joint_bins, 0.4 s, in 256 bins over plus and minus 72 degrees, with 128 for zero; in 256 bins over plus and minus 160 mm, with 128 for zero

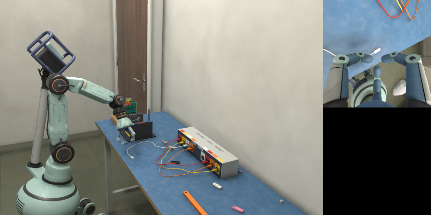R joints 13 -17 124 -32 57 153, 314 -189 880, 0 -51 -86, -85 -45 26, 23, tips 0 -20 132, 17 10 132, -17 10 132. Torso joints 22. Base. Camera -594 -1482 1669, 62 71 -34, 75 -66 2

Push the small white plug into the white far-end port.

126 129 135 124 122 137 42 128 128 128 128 128 128 128 128 128 128 128 128 128
